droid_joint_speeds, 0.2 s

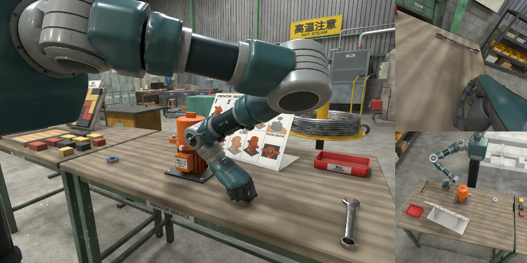R joints 71 52 -111 116 -131 101 3, 398 -277 846, 20 -5 -98, -26 -97 0, 5, tips 17 32 106, 18 59 109, 7 45 62, -10 43 56, -22 42 51. Torso joints 765. Base. Camera -140 -499 1190, 81 54 -23, 55 -83 -4

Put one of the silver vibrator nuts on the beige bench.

[0.00, 0.00, 0.00, 0.00, 0.00, 0.00, 0.00, 0.93, 0.000, -0.020, 0.010, -0.004, 0.028, 0.011, 0.000, 0.000, 0.000, 0.000, 0.000, 0.000, 0.000, 0.000, 0.000, 0.000, 0.000, 0.000, 0.00]
